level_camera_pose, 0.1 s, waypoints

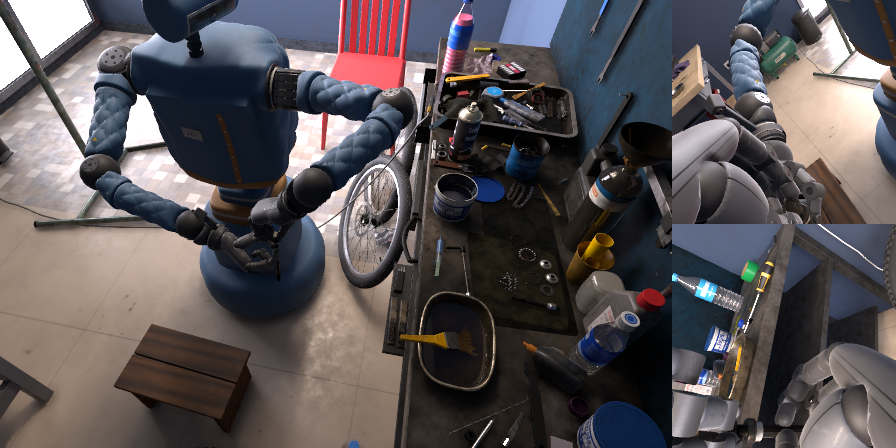R -135 789 591, 97 -3 23, 22 44 -87, 0, tips 17 37 107, 24 52 109, 6 45 63, -14 43 56. L -138 733 591, 0 100 0, 95 0 -30, 4, tips 16 -36 122, 25 -61 124, 6 -52 121, -13 -41 62. Camera 876, 0 76 65, 100 0 0
R466697398597497523522544413000t500500500i500500500m500500500r500500500 L466683398500600500595500470004t500500500i500500500m500500500r500500500

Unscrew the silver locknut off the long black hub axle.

Rt506515495i499481482m500499500r500499500 L465683398500600500599500511000t503492498i499507498m500499501r500500497
